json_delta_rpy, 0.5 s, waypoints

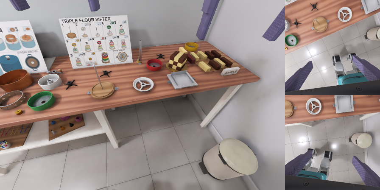R 402 -177 1204, 0 0 -100, 0 -100 0, 128. L 405 172 1249, 0 0 -100, 0 -100 0, 128. Base. Camera 148 3 1288, 67 3 -74, 4 -100 0

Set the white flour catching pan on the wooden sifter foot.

{"right": {"position": {"x": 1.2, "y": 0.0, "z": -0.5}, "rotation": {"roll": 0.0, "pitch": 0.2, "yaw": 0.0}}, "left": {"position": {"x": 1.3, "y": 0.1, "z": -0.6}, "rotation": {"roll": 0.0, "pitch": 0.2, "yaw": 0.0}}, "base": {"forward": 130.4, "left": 0.0, "turn_left": -0.1}}
